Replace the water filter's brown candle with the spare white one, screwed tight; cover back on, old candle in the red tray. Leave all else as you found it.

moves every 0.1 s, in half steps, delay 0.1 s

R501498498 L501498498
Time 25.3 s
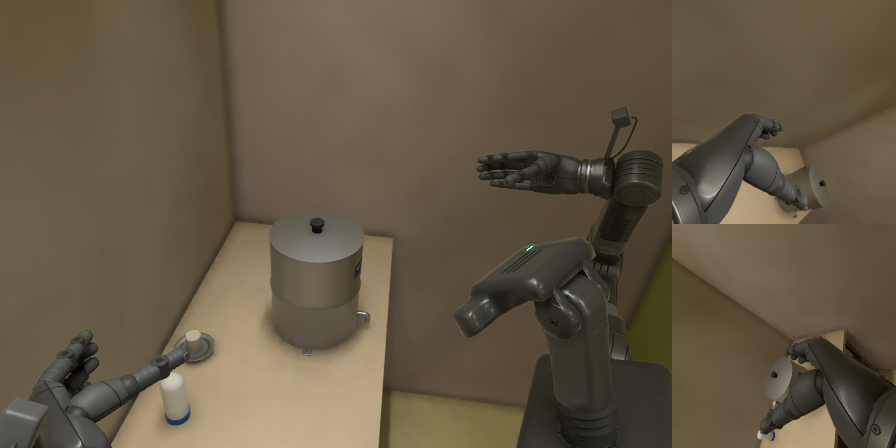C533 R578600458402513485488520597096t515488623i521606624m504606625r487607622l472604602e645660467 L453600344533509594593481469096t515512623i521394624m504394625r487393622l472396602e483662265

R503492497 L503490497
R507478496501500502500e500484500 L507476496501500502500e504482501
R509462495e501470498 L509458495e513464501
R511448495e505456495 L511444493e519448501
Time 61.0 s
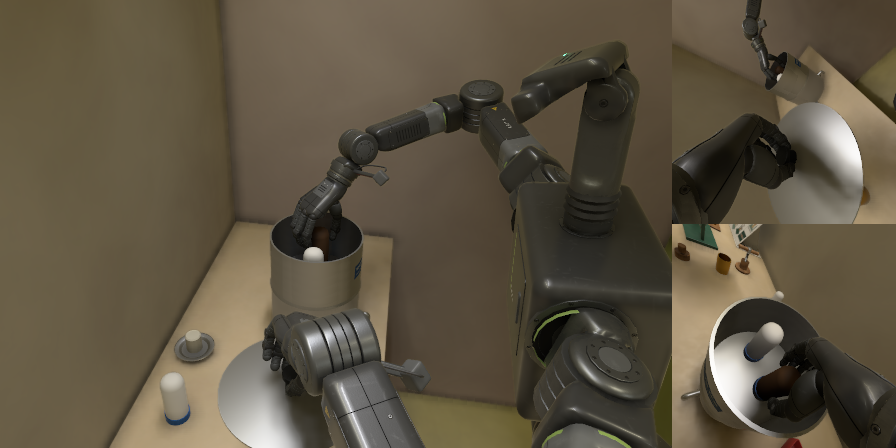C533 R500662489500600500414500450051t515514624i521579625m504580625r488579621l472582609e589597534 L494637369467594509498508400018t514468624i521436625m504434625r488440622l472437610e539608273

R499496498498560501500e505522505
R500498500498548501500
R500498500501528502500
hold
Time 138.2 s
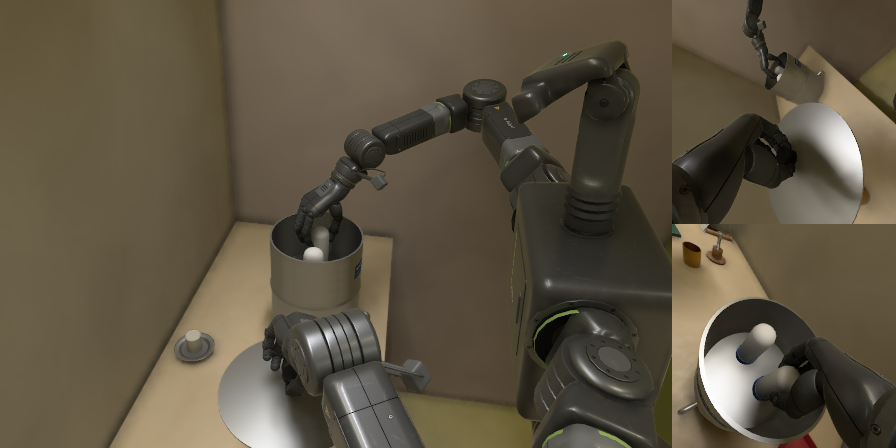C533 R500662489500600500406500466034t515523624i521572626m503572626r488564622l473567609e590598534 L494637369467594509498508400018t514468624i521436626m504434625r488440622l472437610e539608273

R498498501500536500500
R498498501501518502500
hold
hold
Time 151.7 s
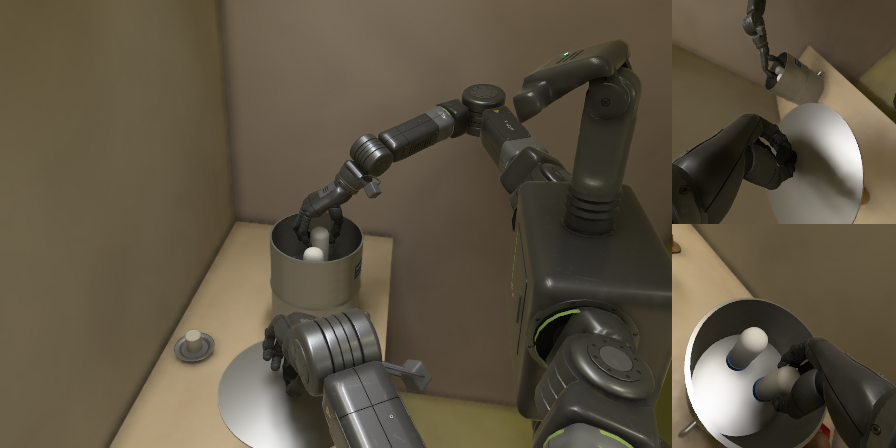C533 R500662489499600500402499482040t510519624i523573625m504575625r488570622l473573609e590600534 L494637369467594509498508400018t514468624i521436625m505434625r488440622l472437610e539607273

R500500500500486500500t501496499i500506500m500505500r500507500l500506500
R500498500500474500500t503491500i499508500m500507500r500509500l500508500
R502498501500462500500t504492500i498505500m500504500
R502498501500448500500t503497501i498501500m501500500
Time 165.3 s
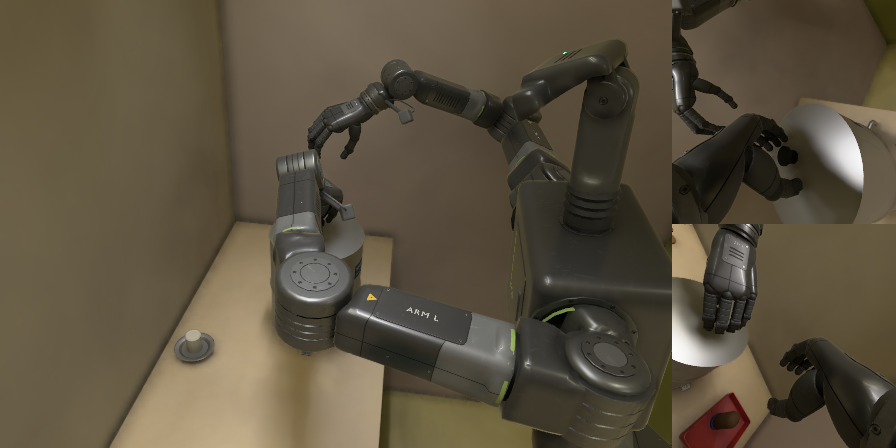C533 R504624522474595518409482462052t515513624i521580626m504580625r488581622l473582609e610606535 L498644479477594525440507420059t516493624i521419625m504419626r488420622l473417609e500605372

L506448492e503466495
L513438480
L519434464
L530434448
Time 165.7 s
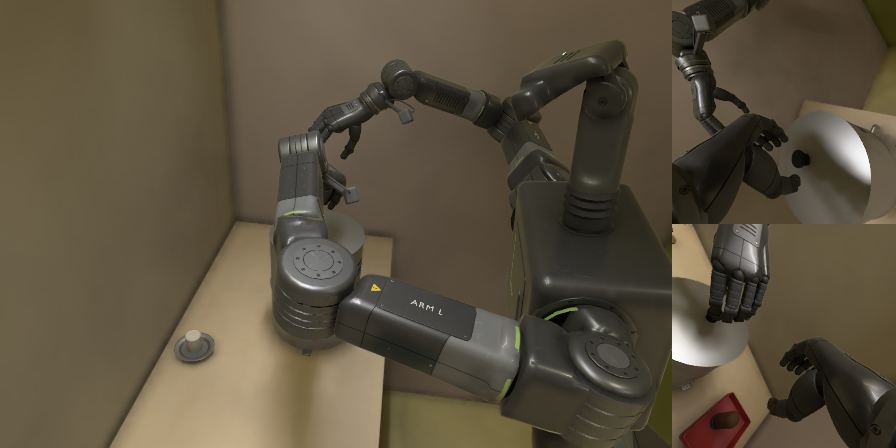C533 R504624522474595518409482462052t515513624i521580626m504580625r488581622l473582609e610607535 L500633476477594525440507420053t515487624i521420625m504419626r488420622l473417609e499598369

L535440439
L536448441
L531454448
L524466465e502474468
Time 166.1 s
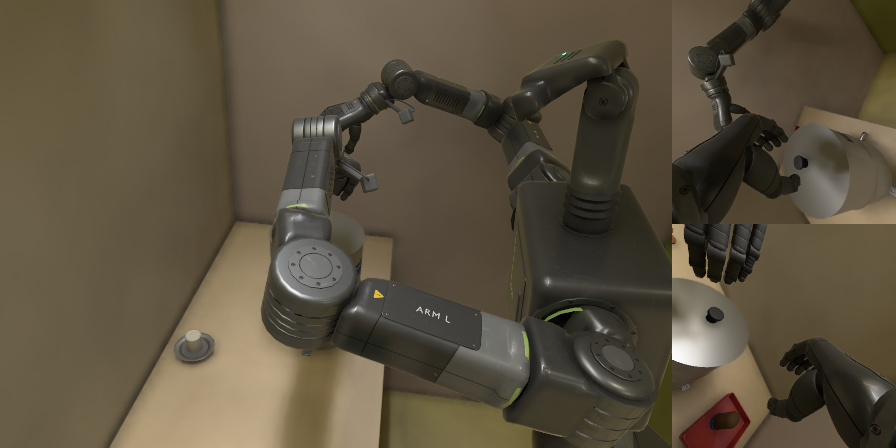C533 R504624521474595518409482462052t515513624i521580626m504580625r488581622l473582609e610607535 L507622465477594526440507420052t515487624i521420625m504419626r488420622l473417609e498592359

L515480477
L507490488
hold
hold
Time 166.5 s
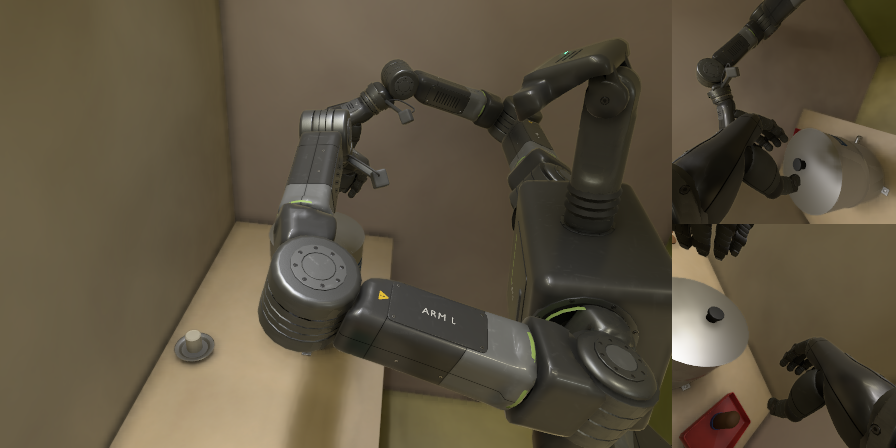C533 R504625522474595518409482462052t515513624i521580626m504580625r488581622l473582609e610606535 L509620462477594525440507420052t515487624i521420625m504419626r488420622l473417609e498589356

hold
R501496498
hold
hold
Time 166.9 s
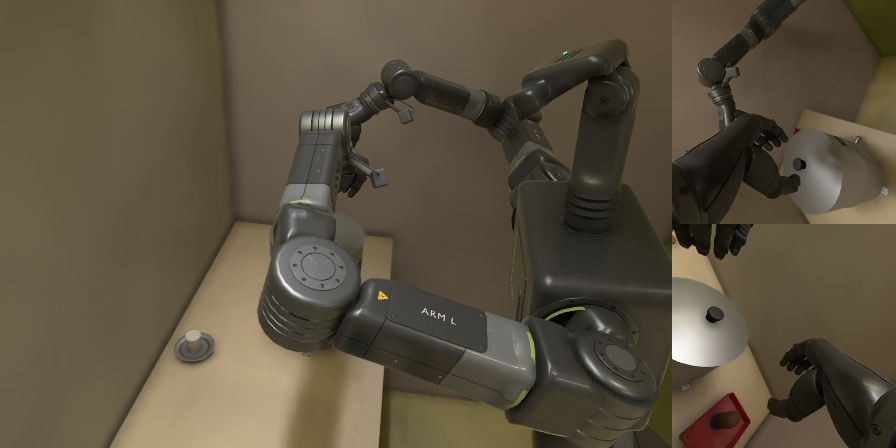C533 R504624522474595518409482462052t515513624i521580626m504580625r488581622l473582609e610606535 L509620462477594525440507420052t515487624i521420625m504419626r488420622l473417609e498589356

hold
hold
hold
hold
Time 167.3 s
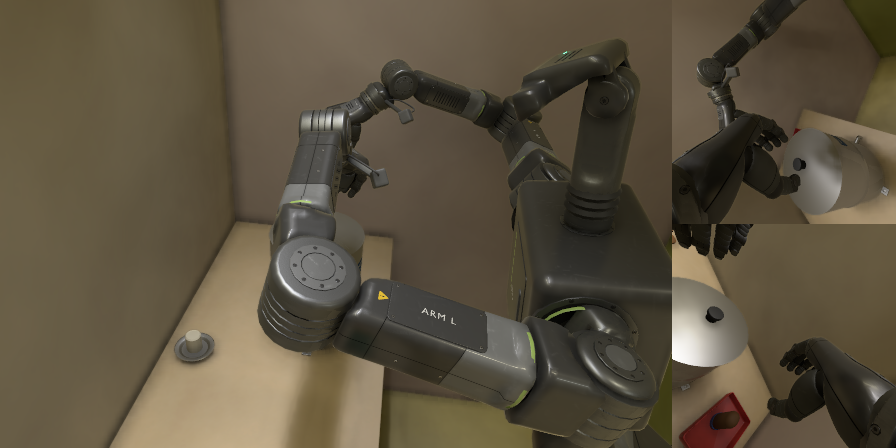C533 R504624522474595518409482462052t515513624i521580626m504580625r488581622l473582609e610606535 L509620462477594525440507420052t515487624i521420625m504419626r488420622l473417609e498589356

done
